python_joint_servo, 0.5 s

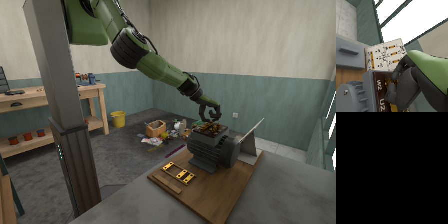R joints -25 51 94 -53 61, 334 -548 192, -11 -28 -95, 80 -60 9, 2, tips 18 34 105, 19 59 107, 6 44 71, -10 40 63. Torso joints 944. Base. Camera -271 -861 469, 68 66 -32, 70 -72 -1
arm.servo_j([-0.431, 0.885, 1.634, -0.921, 1.064])
arm.gripper.move(0.002)
arm.move_thumb(0.018, 0.034, 0.105)
arm.move_index(0.019, 0.059, 0.107)
arm.move_middle(0.006, 0.044, 0.071)
arm.move_ring(-0.010, 0.040, 0.063)
torso.move(0.944)
base.move(0.000, 0.000, 0.000)

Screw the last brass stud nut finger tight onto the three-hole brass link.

arm.servo_j([-0.356, 0.827, 1.619, -1.128, 1.495])
arm.gripper.move(0.001)
arm.move_thumb(0.018, 0.038, 0.104)
arm.move_index(0.020, 0.052, 0.104)
arm.move_middle(0.006, 0.044, 0.065)
arm.move_ring(-0.010, 0.041, 0.057)
